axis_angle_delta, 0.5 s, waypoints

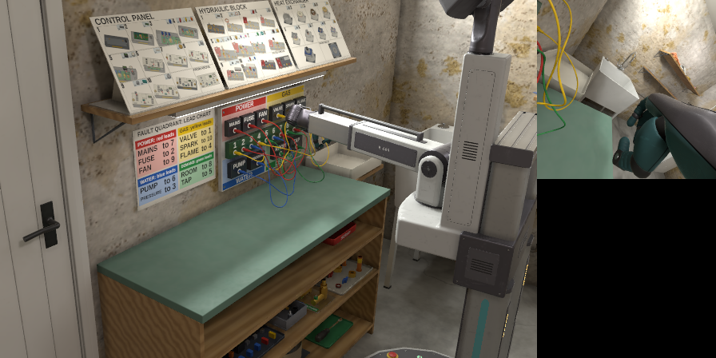R 621 -318 246, -18 -25 -95, -42 -86 30, 7, tips 17 30 104, 18 66 105, 6 36 87, -9 31 79, -18 32 70. Base. Camera -382 1827 1027, 48 -80 -37, -85 -52 2

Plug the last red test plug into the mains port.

done
